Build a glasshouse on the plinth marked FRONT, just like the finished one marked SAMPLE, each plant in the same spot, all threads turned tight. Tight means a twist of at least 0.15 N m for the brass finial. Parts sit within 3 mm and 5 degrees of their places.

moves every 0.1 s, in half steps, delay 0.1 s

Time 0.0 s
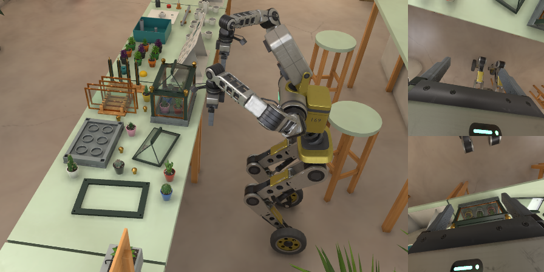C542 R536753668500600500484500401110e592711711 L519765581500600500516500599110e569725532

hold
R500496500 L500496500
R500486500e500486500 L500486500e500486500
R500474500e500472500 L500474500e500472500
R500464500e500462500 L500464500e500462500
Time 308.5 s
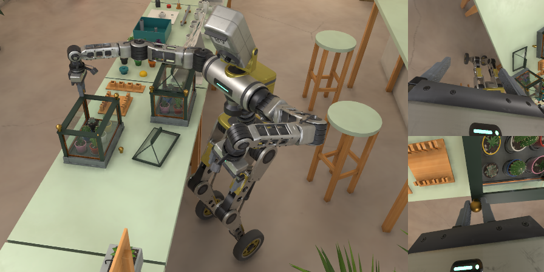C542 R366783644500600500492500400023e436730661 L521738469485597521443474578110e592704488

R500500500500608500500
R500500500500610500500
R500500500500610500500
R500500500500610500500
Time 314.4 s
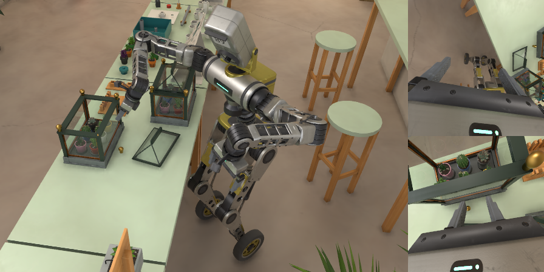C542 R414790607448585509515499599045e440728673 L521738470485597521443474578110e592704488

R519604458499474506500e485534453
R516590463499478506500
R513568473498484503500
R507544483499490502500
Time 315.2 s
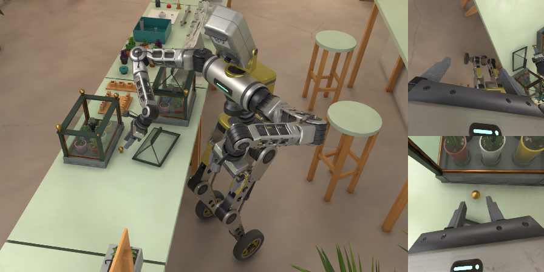C542 R420818594443582494489499599045e436739660 L521738469485597521443474578110e592704488

hold
R496506500
R489514499
R480526498
R474534497
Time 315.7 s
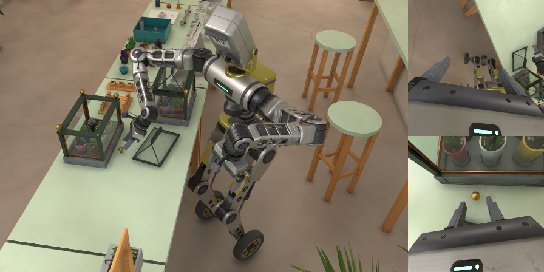C542 R418820594443582494490499599045e436740659 L521738469485597521443474578110e592704488

R474536497
R479532497
R485520498
R491512500
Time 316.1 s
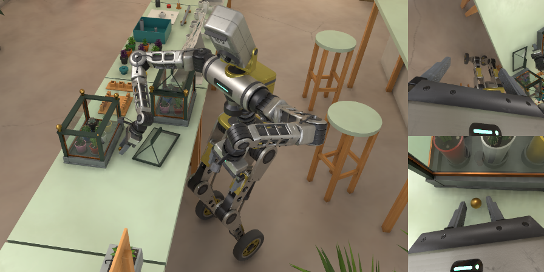C542 R413827594443582495490499599045e436743657 L521738469485597521443474578110e592704488

hold
hold
R500500500498500499460
R500500500500500500460
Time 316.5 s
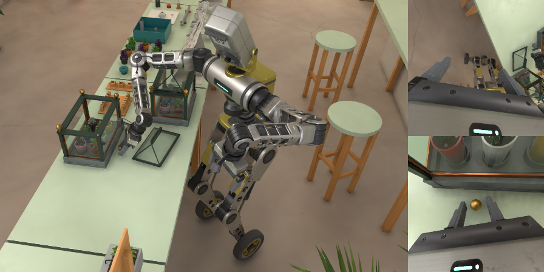C542 R412828594443582494490500599045e436744657 L521738469485597521443474578110e592704488

R500500500500500500460
R500500500500500500490e499496497
R500500500500500500490e499496497
R500500500500500500490e499496497
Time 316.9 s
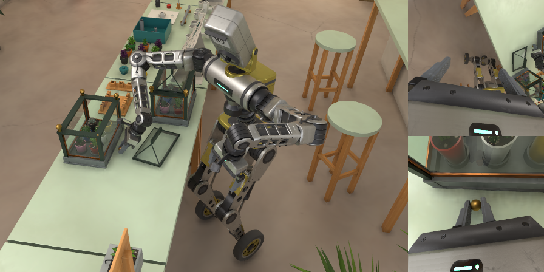C542 R412828594443582494490500599023e436744657 L521738469485597521443474578110e593704488

hold
hold
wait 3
R501492498
R501480498
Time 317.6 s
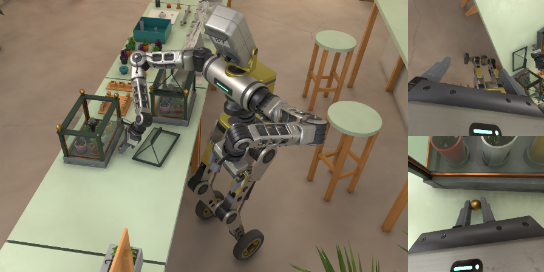C542 R412828594443582494490500599023e436743657 L521738469485597521443474578110e593704488

R500458500
R499436502
R499414502
R500396500e502450524
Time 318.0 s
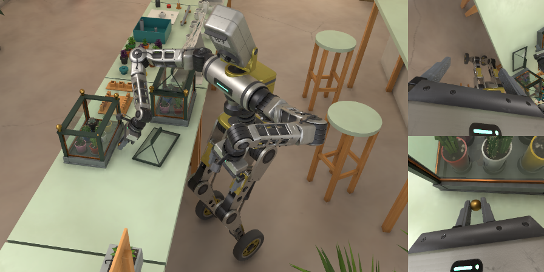C542 R412819594443582494489500599023e436739660 L521738469485597521443474578110e593704488

R499386497e505444524
R496382495500496500500e509450526
R486388485500486500500e510456524
R475398472500472500500e510464519
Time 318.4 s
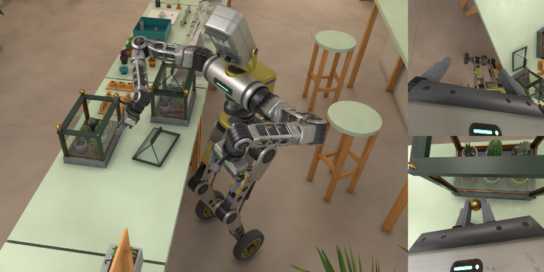C542 R412795593443582493488500599023e437728666 L521738469485597521443474578110e593704488

R460416450500450500500e508470514
R450436433500430500500
R451460431500422500500
R459478438499422502500e499490493
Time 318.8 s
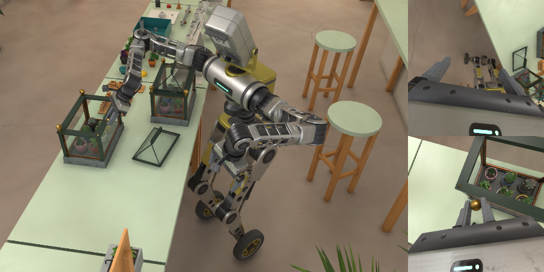C542 R404777583450582474454500589023e439722669 L521738470485597521443474578110e593704488

R468492447499428502500e496496486
R476504457499436502500
R484516471499452502500
R493520484499472502500
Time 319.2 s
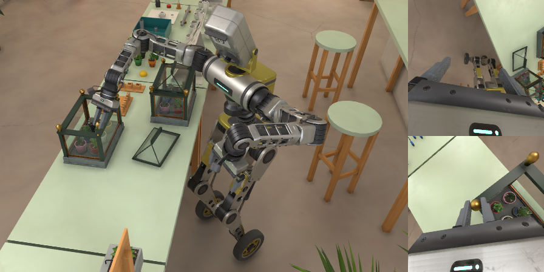C542 R397774571470582452415500553023e438722665 L521738469485597521443474578110e593704488

R498514495500488500500
R501508498500496500500
hold
hold
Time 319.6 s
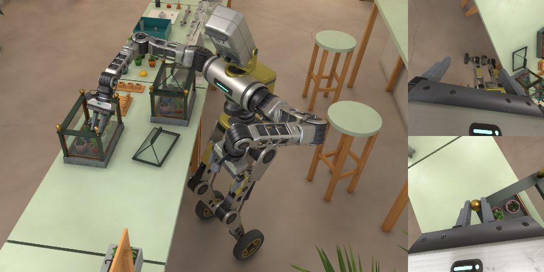C542 R396777569476582448409500541023e437724664 L521738469485597521443474578110e593704488

R499500502
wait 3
R500502500
R500506500
R500508500
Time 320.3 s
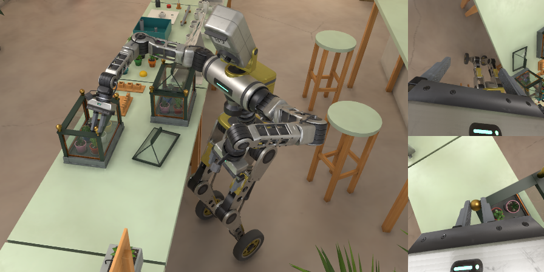C542 R396777569476582448409500541023e437724664 L521738469485597521443474578110e593704488

R500510500
R500510500
R500510500
R500510500
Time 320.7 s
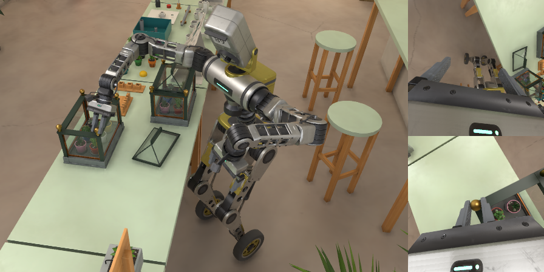C542 R396779569476582448409500541023e437725664 L521738469485597521443474578110e593704488

R500510500
R500506500
hold
hold
R500500500
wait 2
